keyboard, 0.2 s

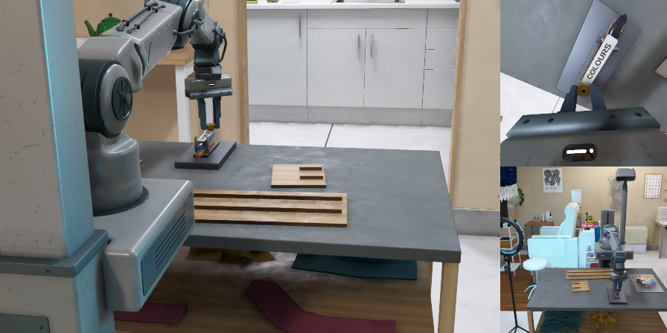R -111 433 1735, 1 100 0, -93 1 -37, 24. Base. Camera 508, -1 30 95, 100 2 0

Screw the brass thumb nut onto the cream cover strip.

> e23 x9
